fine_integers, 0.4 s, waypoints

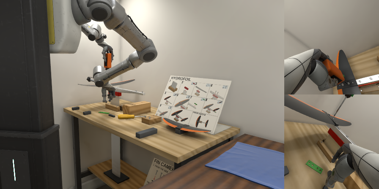R 587 -113 85, 2 0 -100, 96 -29 2, 17, tips 16 27 122, 17 74 124, 7 47 80, -11 43 71. L 782 -59 360, -2 1 -100, -90 43 2, 36, tips 14 -25 134, 25 -76 135, 6 -77 136, -12 -67 131. Base. Camera -829 -554 391, 97 14 -17, 15 -99 0
58744,-11329,8454,25095,18702,195,1650,1590,2748,12198,1743,7379,12386,650,4658,8022,-1084,4344,7123,78224,-5921,35987,16741,-26441,-245,3580,1432,-2454,13383,2516,-7624,13543,647,-7685,13570,-1185,-6725,13067,0,0,0

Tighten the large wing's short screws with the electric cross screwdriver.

58820,-11316,8356,25095,18703,192,1611,1543,2702,12179,1739,7304,12351,648,4671,8046,-1083,4353,7123,80400,-3480,35674,15745,-27024,-287,2057,1738,-6067,12140,2292,-5449,12856,595,-6251,13199,-1195,-6745,13080,8,-5,-2
